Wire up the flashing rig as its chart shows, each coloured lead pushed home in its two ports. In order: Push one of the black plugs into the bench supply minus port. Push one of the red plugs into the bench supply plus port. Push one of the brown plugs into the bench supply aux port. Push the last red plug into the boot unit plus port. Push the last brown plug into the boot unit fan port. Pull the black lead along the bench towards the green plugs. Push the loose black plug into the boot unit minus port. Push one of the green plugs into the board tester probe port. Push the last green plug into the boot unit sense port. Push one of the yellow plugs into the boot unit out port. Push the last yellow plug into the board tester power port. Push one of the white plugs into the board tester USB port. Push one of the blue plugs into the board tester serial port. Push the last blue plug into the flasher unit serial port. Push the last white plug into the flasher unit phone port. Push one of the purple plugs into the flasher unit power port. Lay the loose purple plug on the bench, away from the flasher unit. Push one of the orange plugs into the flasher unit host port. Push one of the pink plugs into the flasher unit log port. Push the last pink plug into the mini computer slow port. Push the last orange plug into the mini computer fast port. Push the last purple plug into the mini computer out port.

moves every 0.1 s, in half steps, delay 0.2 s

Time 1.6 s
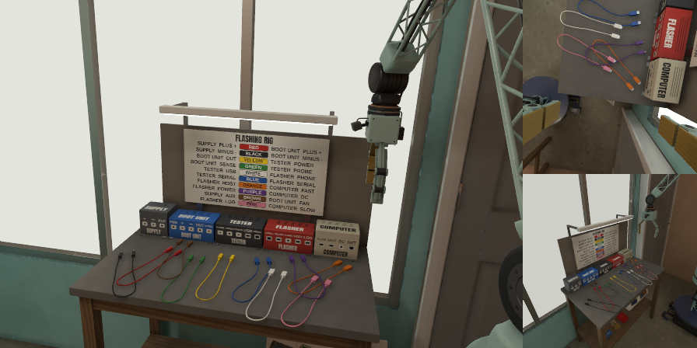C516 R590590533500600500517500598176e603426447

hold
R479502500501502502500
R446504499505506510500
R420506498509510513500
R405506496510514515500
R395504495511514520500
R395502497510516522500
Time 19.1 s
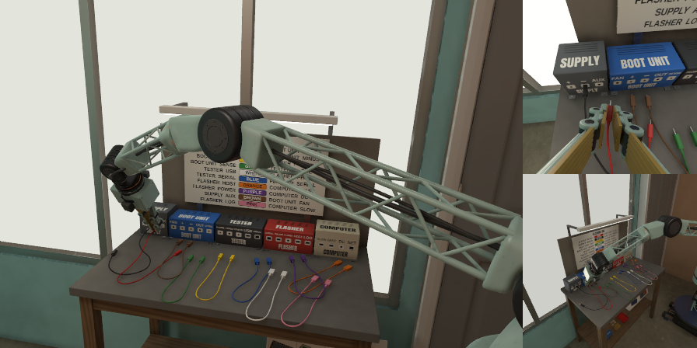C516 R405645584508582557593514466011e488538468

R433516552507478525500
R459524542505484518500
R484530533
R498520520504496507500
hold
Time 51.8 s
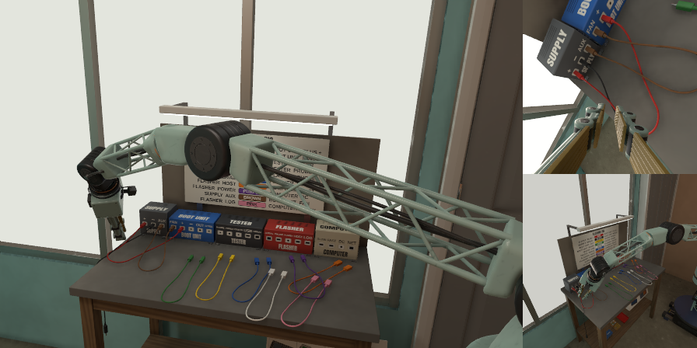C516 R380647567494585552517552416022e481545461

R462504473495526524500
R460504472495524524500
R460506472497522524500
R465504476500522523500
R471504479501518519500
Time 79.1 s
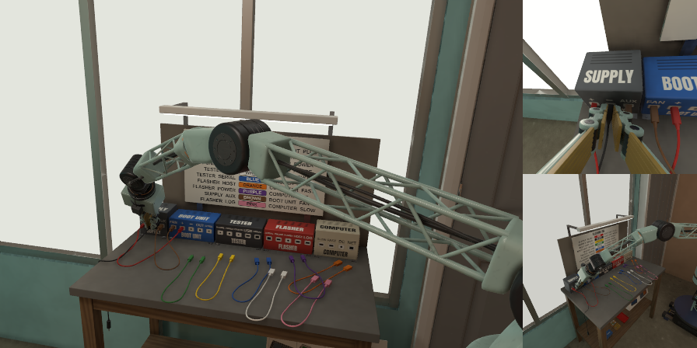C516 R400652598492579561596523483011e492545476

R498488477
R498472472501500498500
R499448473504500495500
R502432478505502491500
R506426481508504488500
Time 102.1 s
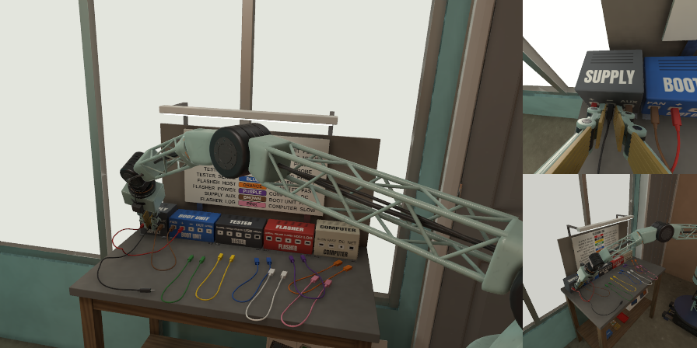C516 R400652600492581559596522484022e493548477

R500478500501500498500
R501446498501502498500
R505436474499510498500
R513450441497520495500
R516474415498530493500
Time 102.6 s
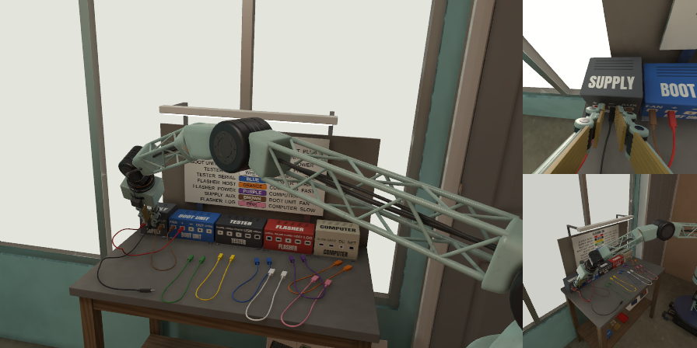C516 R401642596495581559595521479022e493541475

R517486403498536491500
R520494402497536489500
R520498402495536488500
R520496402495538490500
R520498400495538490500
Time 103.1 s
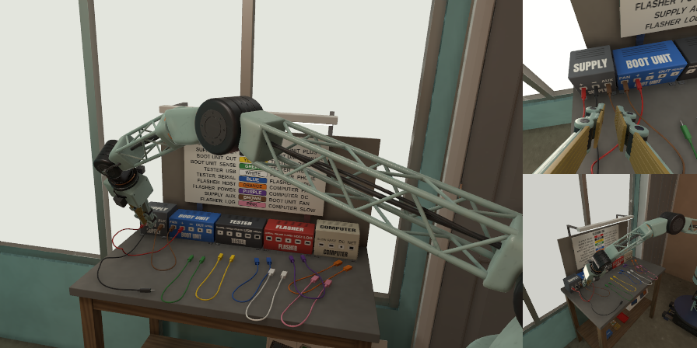C516 R405639573514581557587517454022e485531462

R522500400493538490500
R522504400493538490500
R520512400493538490500
R520516400493538490500
R520522400492538491500
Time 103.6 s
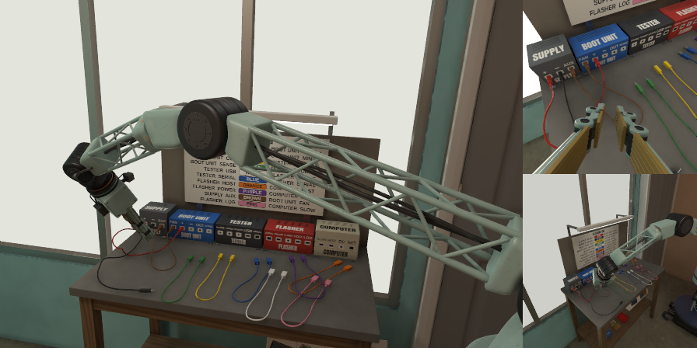C516 R410639546535582545568511428022e478532452

R520524402492538491500
R519522404490538491500
R519524406490536493500
R519522418491532493500
R517516434491526495500
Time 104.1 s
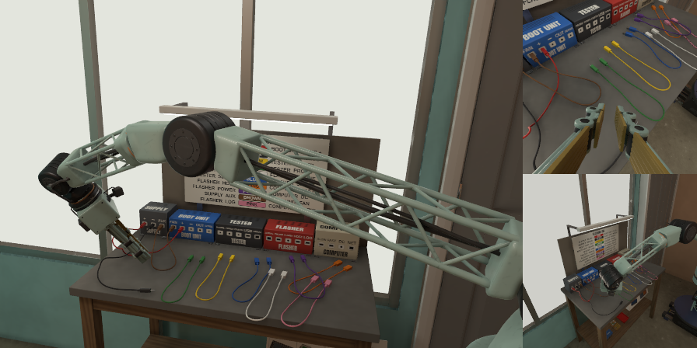C516 R415645519550582527542504409022e473539445

R510514459493516496500
R505504483
R499504496496504499500
hold
R502502501498502499508
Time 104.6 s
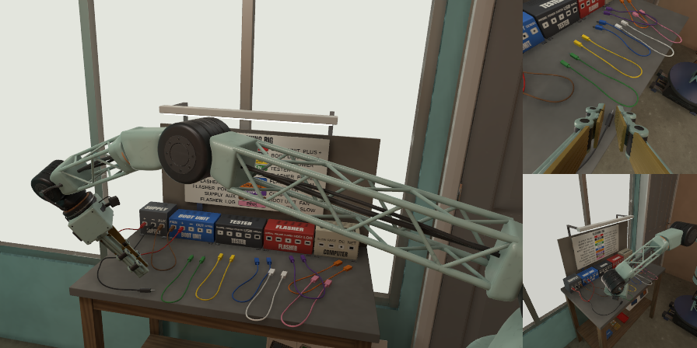C516 R417647510554582518531501405022e472542444

R502518499
R502540501
R500556500
R500556500
R500544500
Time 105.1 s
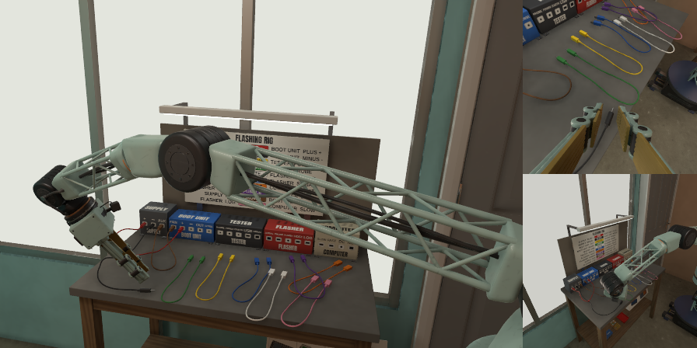C516 R417654510555582517530500405030e471548445

R500534500
R498520499
hold
hold
R500502500500500500490
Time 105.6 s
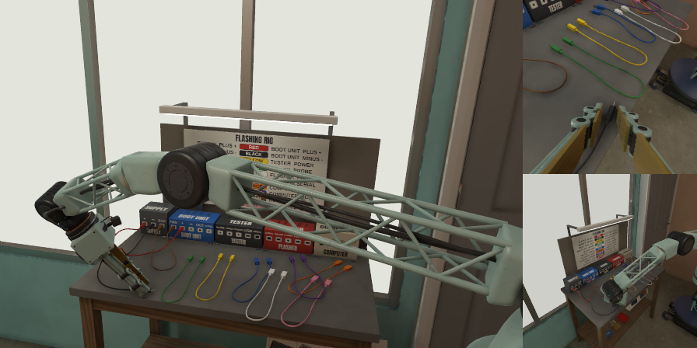C516 R417662510555582517530500405030e471555445

R500502500500500500490
R500502500500500500490
hold
hold
hold
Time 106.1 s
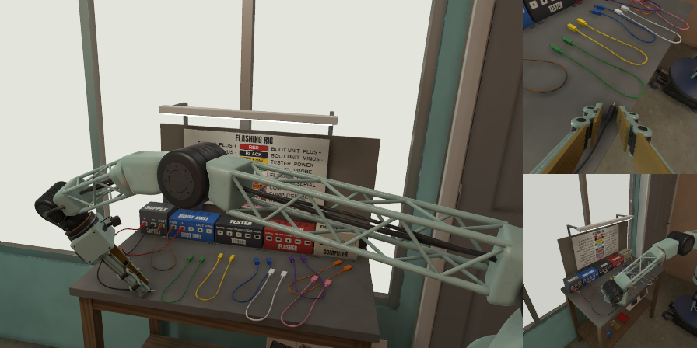C516 R417662510555582517530500405030e471555445

R500502500500500500475
hold
hold
hold
R499500502
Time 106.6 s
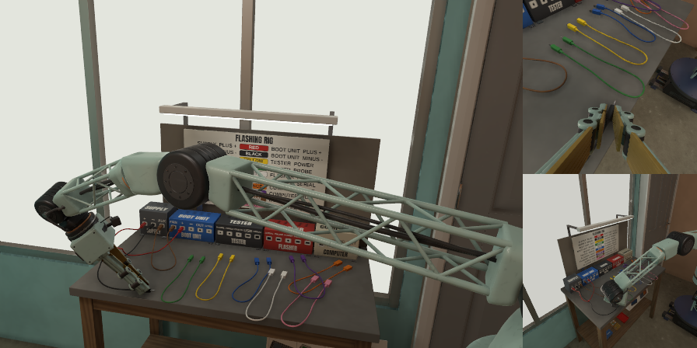C516 R417662510555582517530500405012e471555445

R499478502
R499448502
R504422509499494502500
R508420523500490500500
R513444548498482499500
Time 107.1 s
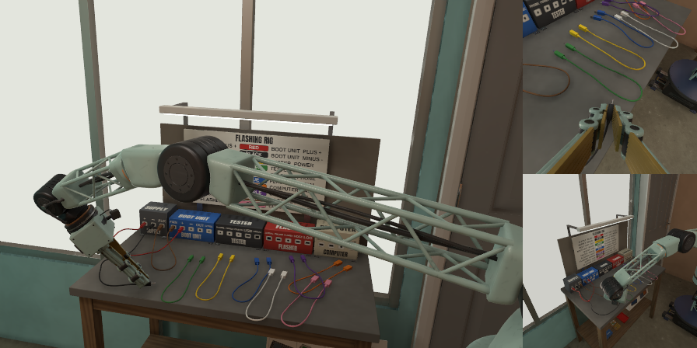C516 R417652511554582519532500405011e472546445

R518480570498472499500
R522500581501466498500
R520502583504464501500
R518500582503464503500
R518500582503464503500
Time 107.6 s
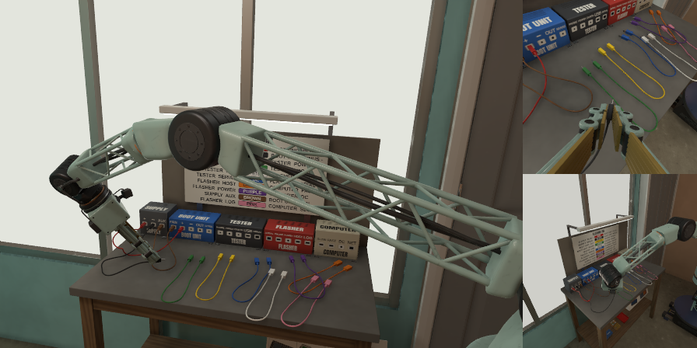C516 R422646529549582530555498416011e477533450

R520502583501462502500
R520500583501462502500
R520500583503464503500
R518500582503464503500
R520502583501464502500
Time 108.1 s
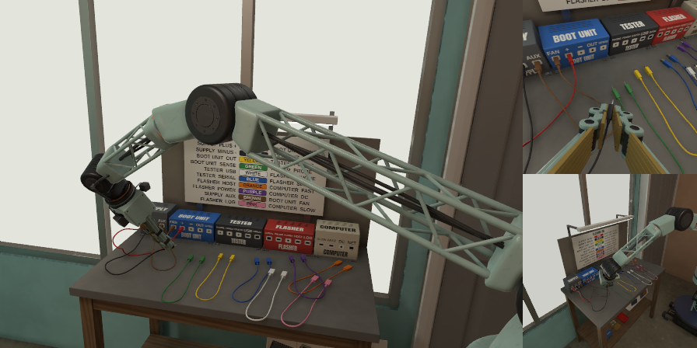C516 R428646552536582545579498439011e485522457

R520500583501464504500
R520500583501464504500
R521502581501462502500
R519506578501466502500
R517514571501472504500
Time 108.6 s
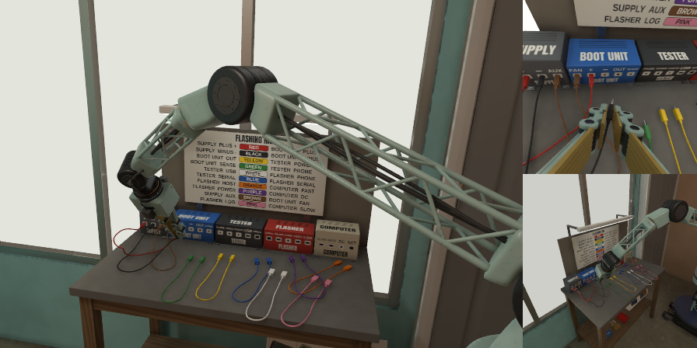C516 R434647575520582554595498468011e496514467

R511522555501482502500
R508526538501492502500
R503520520
hold
hold
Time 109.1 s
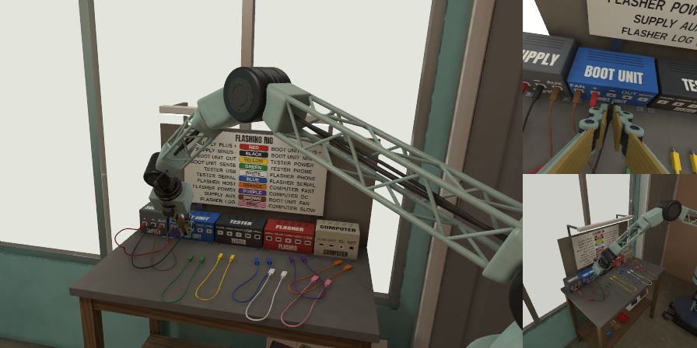C516 R437652588511582556598500482011e501516475

hold
hold
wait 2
R502500501
hold
hold
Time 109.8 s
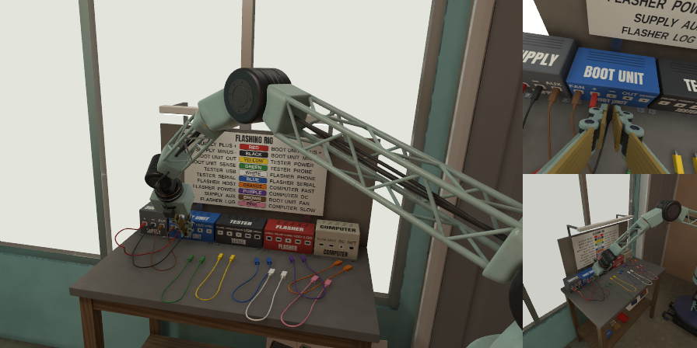C516 R437652588510582557598500482011e501516475

R499500502498488499500
R499498502498480499500
R501498502498486501500
R499500502498494501500
R500502506
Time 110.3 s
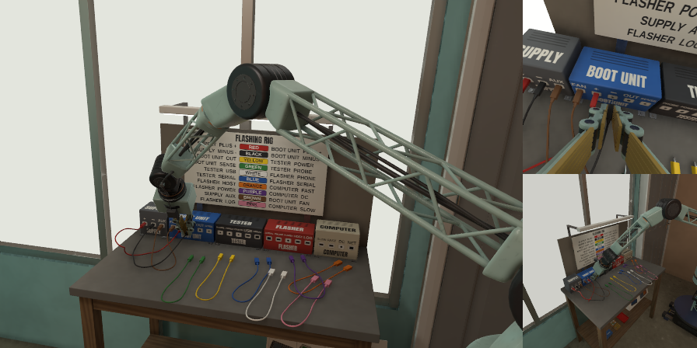C516 R437651588505582557600500491011e503513476

R500500508
R500500508
R502500507500502500500
R503500511500504500500
R504500516502508501500
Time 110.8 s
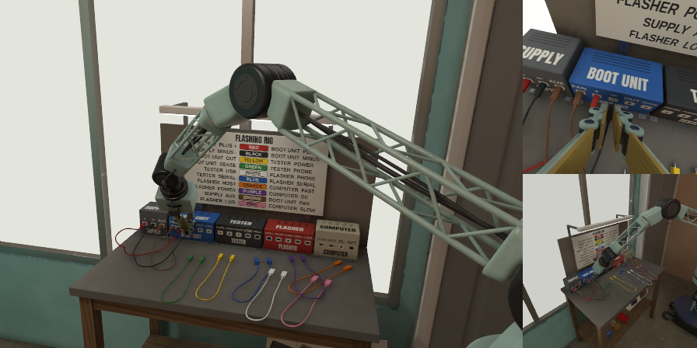C516 R437651590505583556600500491011e504514477

R503500518502508501500
R505500520
R506500523502502501500
R505500524
R504500522
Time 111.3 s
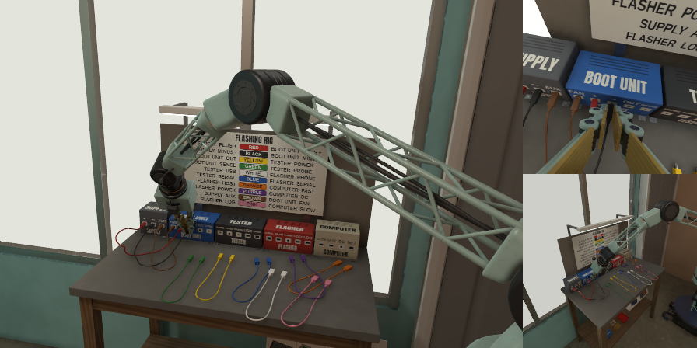C516 R438651593508583555599500486011e504517478

R504498516
R502498509
R500498500
hold
R501498502
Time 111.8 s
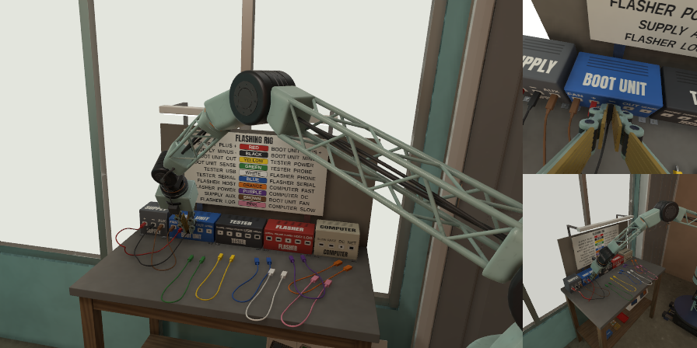C516 R438652593507583556599501486011e504517478

hold
hold
R500500500500500500500
hold
hold
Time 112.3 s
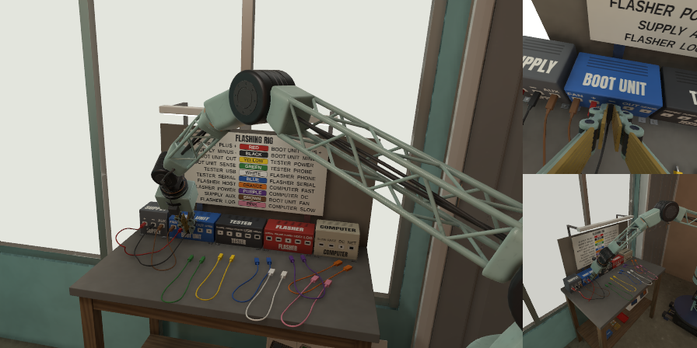C516 R438651593507583555599500486011e504517478

hold
hold
hold
hold
hold
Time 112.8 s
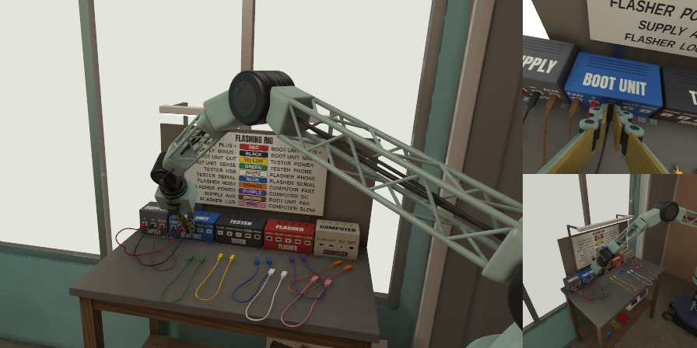C516 R438651593507584554599501486011e504517479

R498500499501500498510
hold
hold
hold
R503492497500500500500
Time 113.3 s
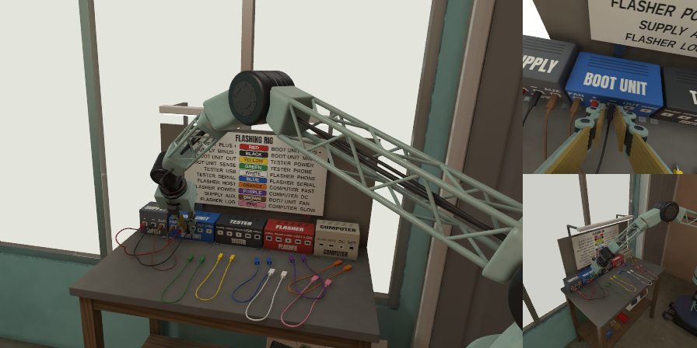C516 R438652593508583555599500486021e503517478

R505468489502500501500
R514454473502502501500
R529468444
R540494420499502498500
R542504410499504498500
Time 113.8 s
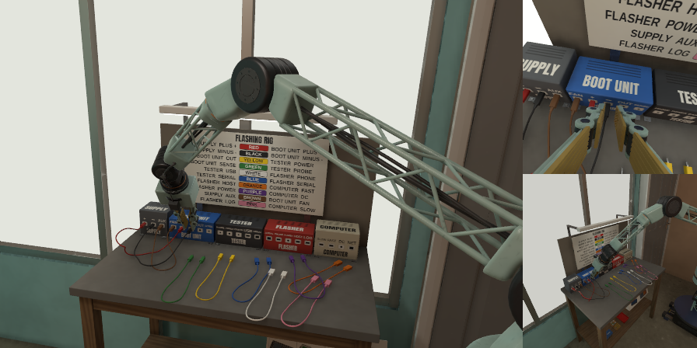C516 R441645586507582556599501486021e505506474

R542506410
R545508415497506497500
R540508424
R533508437497504495500
R524504453497504495500
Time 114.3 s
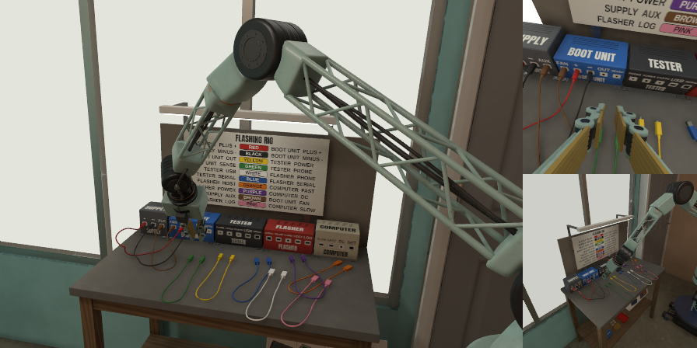C516 R452646563508582557599502484021e507490463

R513504477
hold
hold
hold
R500522500
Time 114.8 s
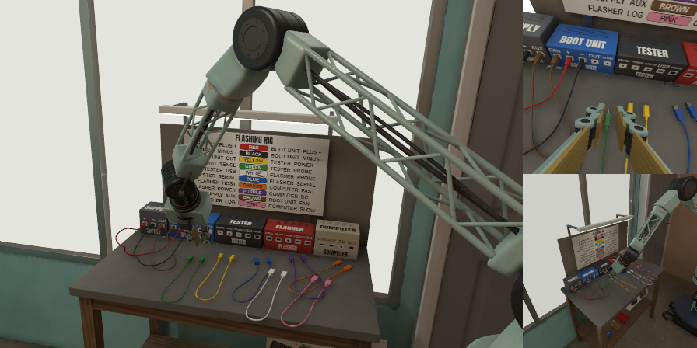C516 R456647557510582556599500483021e506487461

R500546500
R500558500
R501554498
R500542500
R500532500
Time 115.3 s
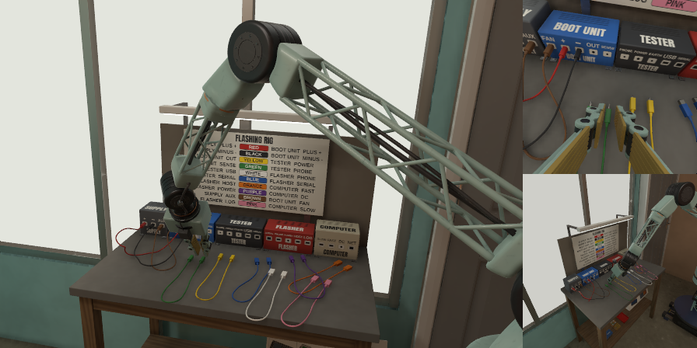C516 R456658557511582556598499482021e503495464

R500514500
hold
hold
R500500500500500500479
hold
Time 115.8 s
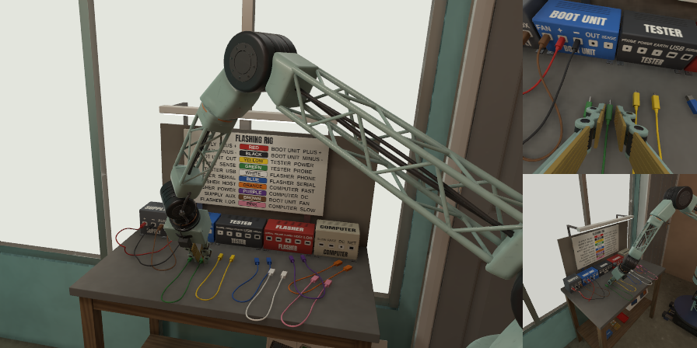C516 R456662557510582556598500482021e502498464

hold
hold
hold
hold
R500496500
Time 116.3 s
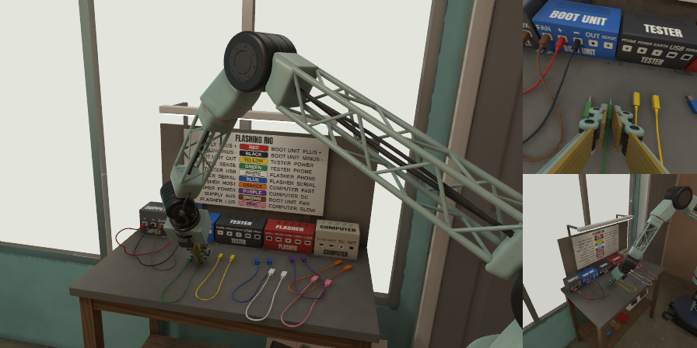C516 R456662557511582556598499482011e502498464

R500468500
R501436502
R508420517
R516430538
R527462566
R535492587
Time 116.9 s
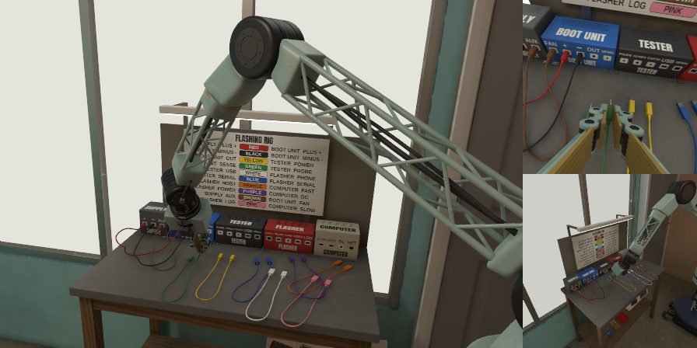C516 R457649559510582557599500483011e508488463

R535516589
R530520575
R519524556
R509526534504500501500
R504518516
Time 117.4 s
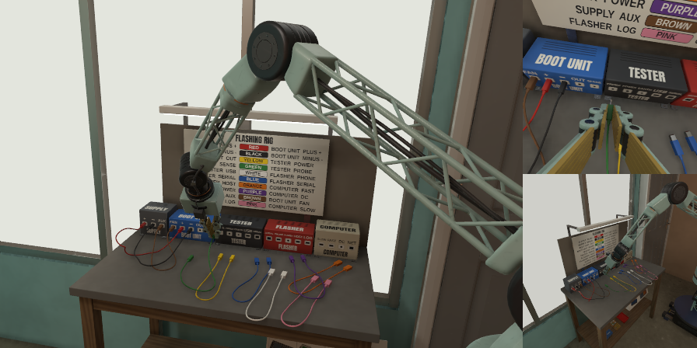C516 R465648580511583555598499482011e514495475

hold
hold
hold
R501502504
R500500506
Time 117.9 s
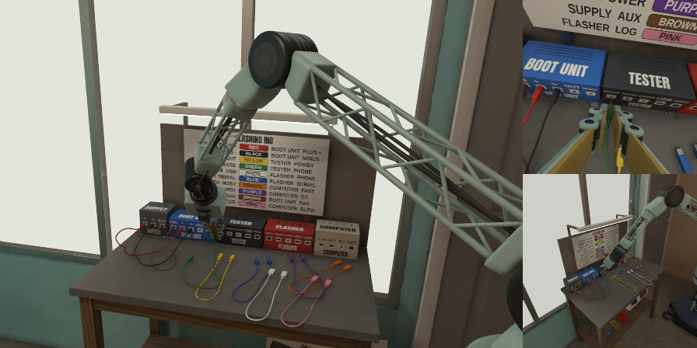C516 R466651583511582556598500482011e514497477

R500500508499502502500
R502500509
R502502509
R502500507
R503500511
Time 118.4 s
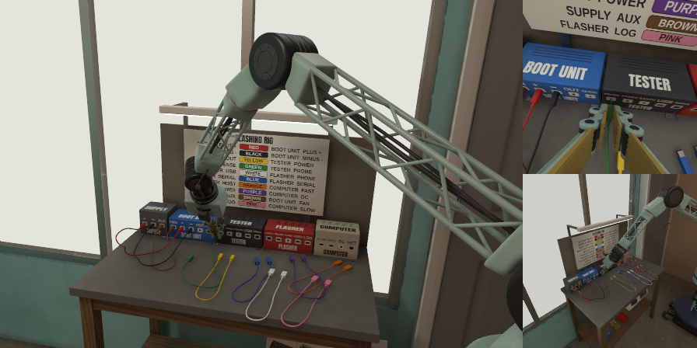C516 R466652585510582556598500481011e515498478

R504500516
R503500518
R503500520
R504502522
R505502524
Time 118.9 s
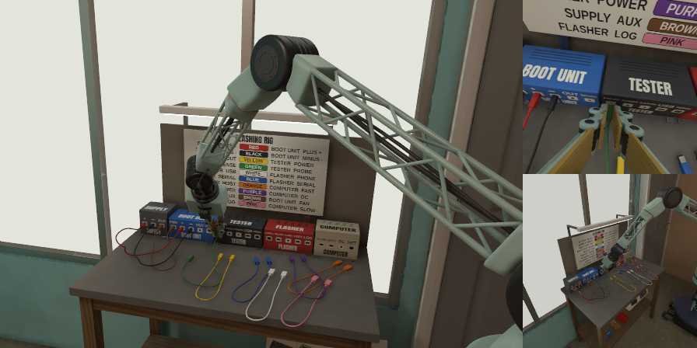C516 R466651587511583555598500481011e515499479

R503502518
hold
R502500509
R499500502
hold
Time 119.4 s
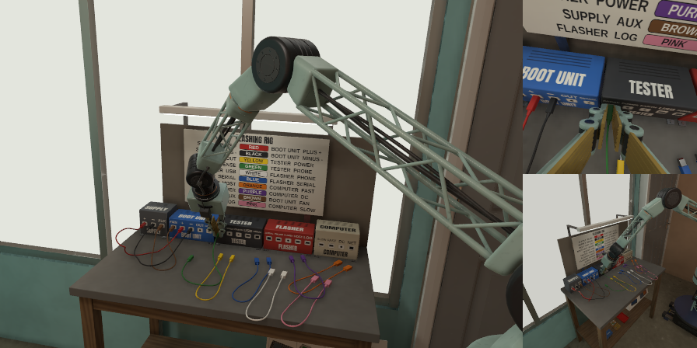C516 R467652588510583554598500481011e516499480

R501500502
hold
hold
R500500500498500499500
hold
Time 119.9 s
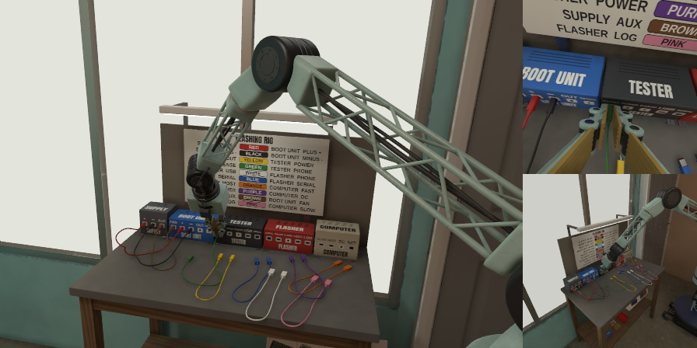C516 R467652588510582556598501481011e515499479

hold
hold
hold
hold
hold
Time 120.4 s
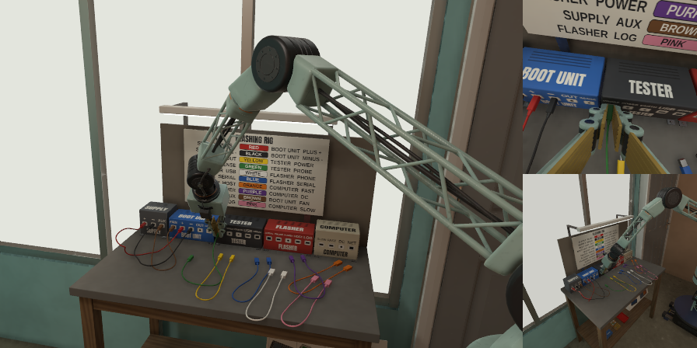C516 R467652588510582556598500481011e515499480

hold
R500500500496500499500
hold
R500500500
hold
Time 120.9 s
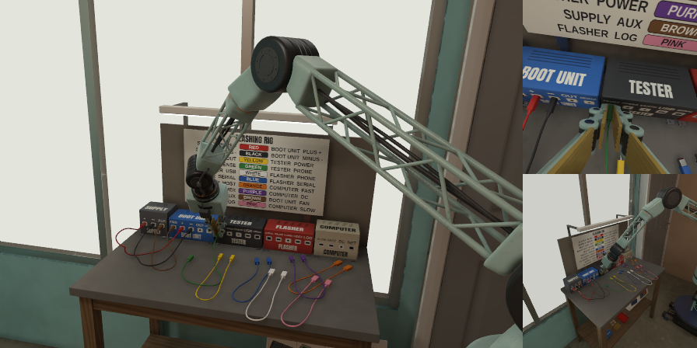C516 R467651588511584552598499481011e516499480

hold
hold
hold
hold
R498500499498502499510
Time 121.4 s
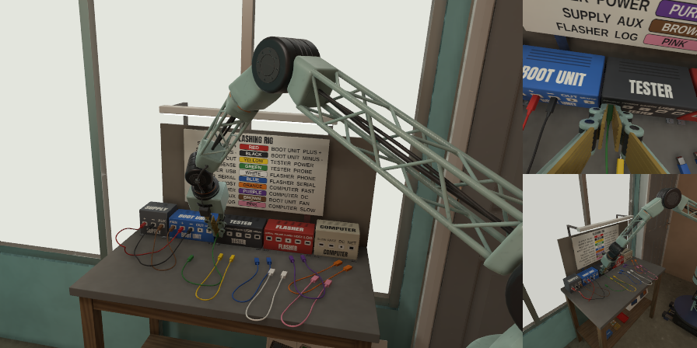C516 R467651588510584553598500481011e516499480

hold
R500500500500500500500
hold
hold
hold
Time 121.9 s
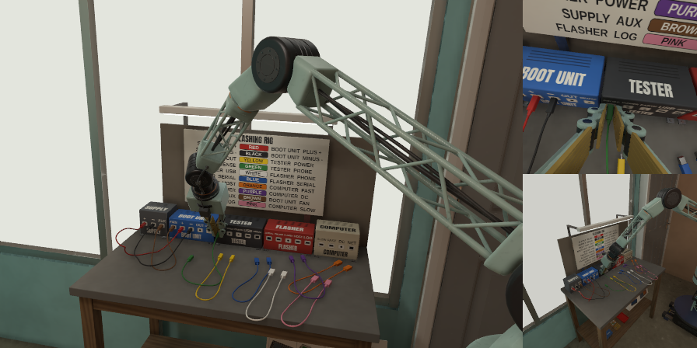C516 R466652588511584554598500481021e516499480

R499488498504498499500
R498466493
R486456475
R466474451500500500500
R449496431501498498500
